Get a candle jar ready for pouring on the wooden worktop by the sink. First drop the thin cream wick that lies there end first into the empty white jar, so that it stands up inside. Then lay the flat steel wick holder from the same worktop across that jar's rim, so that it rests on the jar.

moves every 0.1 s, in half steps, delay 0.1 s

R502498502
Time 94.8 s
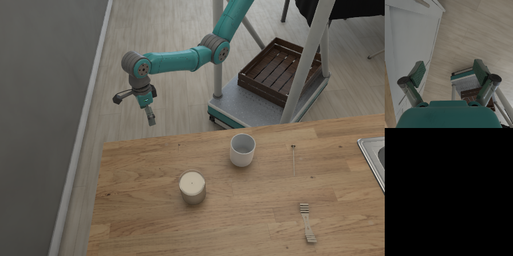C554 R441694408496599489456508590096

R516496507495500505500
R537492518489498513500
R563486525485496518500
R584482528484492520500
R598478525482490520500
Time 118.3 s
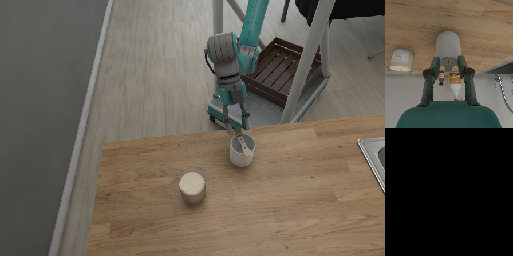C554 R521657363516585450595500531038

R495440526475506499500
R496424528473506500540
R500412527473506500540
R502408526473504500540
R503416522478502501537
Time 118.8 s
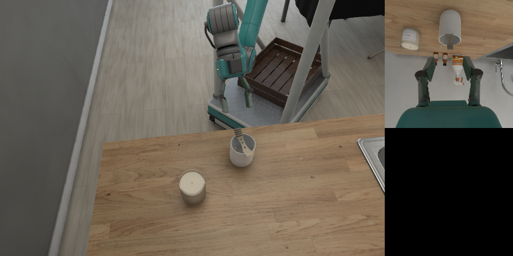C554 R520638370513571431597506525068

R504428518484502500500
R505444513487502499500
R504458509490500500500
R503474505
R501490504
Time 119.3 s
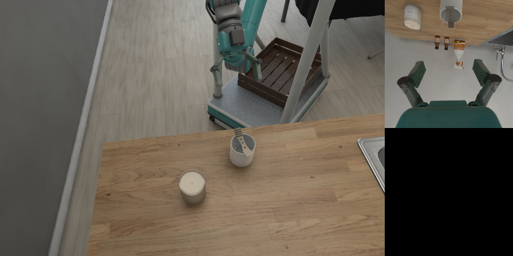C554 R521622373512561421597510523096

hold
hold
hold
hold
hold
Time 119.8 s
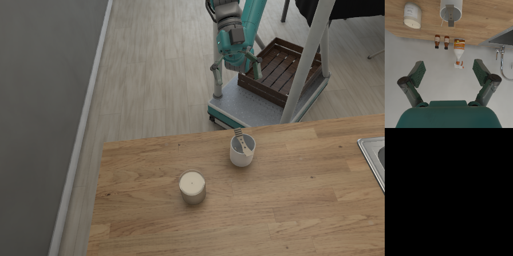C554 R521622374512561422597510523096

hold
hold
hold
hold
hold
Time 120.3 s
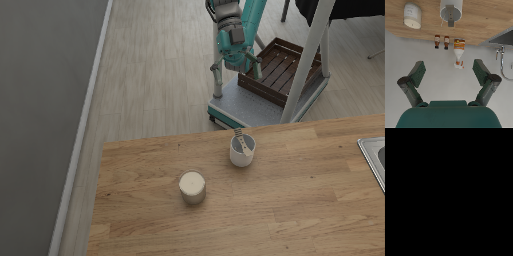C554 R521622374512561422597510523096

hold
hold
hold
hold
hold
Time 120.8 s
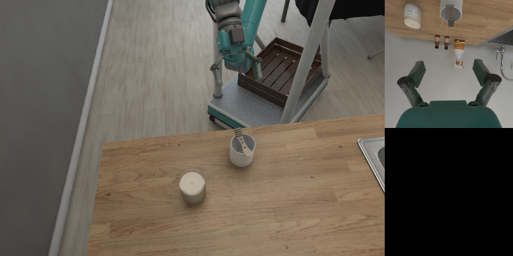C554 R521622374512561422597510523096

hold
hold
hold
hold
hold
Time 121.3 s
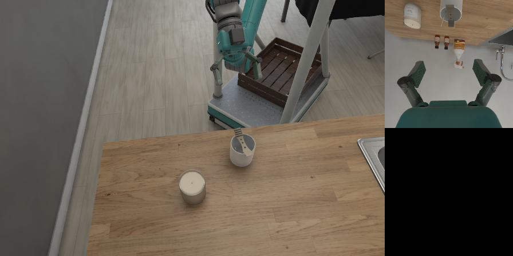C554 R521622374512561422597510523096

done
